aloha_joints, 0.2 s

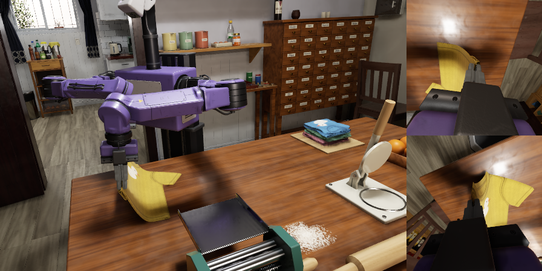R joints 97 7 92 107 56 116 17, 341 68 135, 7 -6 -100, -70 71 -9, 4. L joints 105 56 78 97 -52 -102 117, 543 272 134, 9 -3 -100, 70 -71 8, 4. Torso joints 642. Base. Camera 1010 845 531, -79 -50 -35, -52 85 -5
[1.833, 0.983, 1.363, 1.697, -0.903, -1.780, 2.035, 0.04, 1.700, 0.125, 1.603, 1.874, 0.975, 2.030, 0.290, 0.04, 0.642, 0.000, 0.000, 0.000]

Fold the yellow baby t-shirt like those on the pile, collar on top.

[1.930, 1.012, 1.375, 1.723, -0.837, -1.838, 2.062, 0.03, 1.820, 0.086, 1.648, 1.829, 1.028, 2.122, 0.237, 0.04, 0.642, 0.000, 0.000, 0.000]
